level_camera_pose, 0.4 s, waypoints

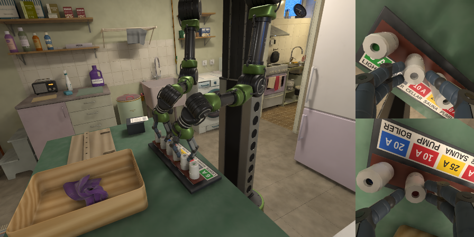R -105 434 830, 0 100 0, 82 0 -57, 32, tips 0 -25 145, 12 24 146, -12 24 147. L -4 435 653, 1 100 0, -90 0 43, 32, tips 0 26 145, 12 -24 146, -12 -24 146. Base. Camera 529, -3 38 93, 100 7 0
R474609458500600500582500443032t500500500i500500500m500500500 L499609413501600500410500543032t500500500i500500500m500500500 B500500500

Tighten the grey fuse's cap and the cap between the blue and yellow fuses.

R474608458500600500598500518037t500499500i500502500m500503500 L499608413500600500400500503037t500501500i500497500m500498500
